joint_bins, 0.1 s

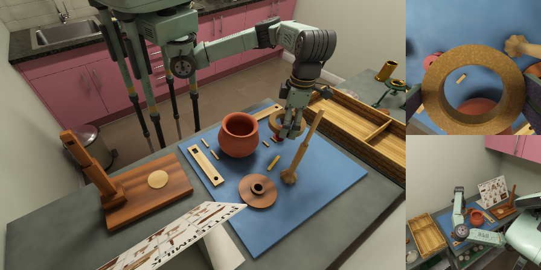R joints -52 106 74 93 72 103 -78, 732 16 161, 1 -1 -100, 53 -85 2, 110. Torso joints 618. Base. Camera 910 -485 622, -52 44 -73, 67 74 -4

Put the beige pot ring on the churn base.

131 131 125 133 121 129 118 215 128 128 128 128
